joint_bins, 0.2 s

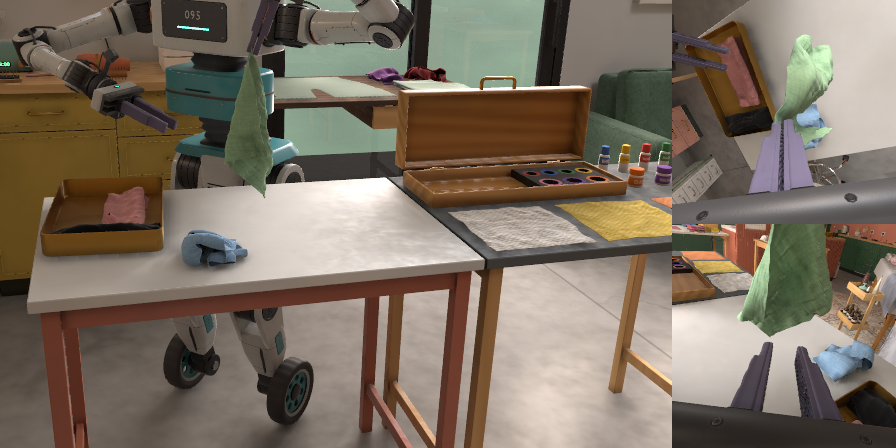R joints 70 37 -88 108 -53 28 -60, 389 104 206, -8 94 -34, 100 8 0, 28. L joints 103 76 -58 110 115 -110 -106, 368 331 397, 22 -26 -94, -46 82 -33, 2. Torso joints 387. Base. Camera 1747 1252 618, -83 -43 -35, -47 88 3

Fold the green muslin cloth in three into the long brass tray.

128 128 128 128 128 128 128 55 125 129 131 128 128 128 99 0 128 128 128 128
